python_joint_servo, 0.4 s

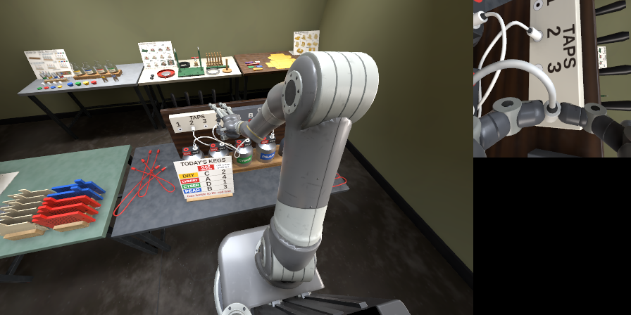R joints 13 18 10 127 -44 -45 59, 687 107 1141, 77 50 -40, 48 -5 87, 11, tips 0 -19 158, 30 95 176, 0 15 160, -30 95 176. Torso joints 804. Base. Camera 15 142 1669, 62 -12 -77, -19 -98 0
arm.servo_j([0.235, 0.309, 0.180, 2.215, -0.774, -0.790, 1.032])
arm.gripper.move(0.011)
arm.move_thumb(0.000, -0.019, 0.158)
arm.move_index(0.030, 0.095, 0.176)
arm.move_middle(0.000, 0.015, 0.160)
arm.move_ring(-0.030, 0.095, 0.176)
torso.move(0.804)
base.move(0.000, 0.000, 0.000)

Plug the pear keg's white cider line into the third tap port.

arm.servo_j([0.214, 0.508, 0.166, 2.127, -0.733, -1.064, 0.690])
arm.gripper.move(0.000)
arm.move_thumb(0.000, -0.004, 0.149)
arm.move_middle(0.000, -0.007, 0.146)
arm.move_ring(-0.030, 0.095, 0.177)
